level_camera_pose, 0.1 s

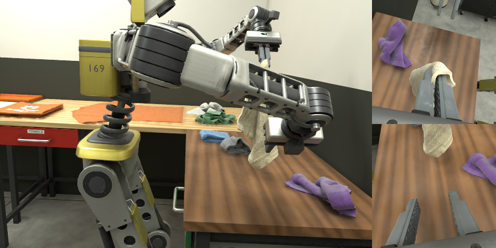R 236 211 701, 2 61 79, 100 -1 -2, 40. L 254 20 977, 2 77 -64, -100 1 -2, 4. Base. Camera 1184, 1 22 97, 100 -5 0
R559553425502561579600499498040 L563505494502577436400501498004 B500500500

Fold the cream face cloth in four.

R555552431506555584600499493038 L563505494502577436400501498006
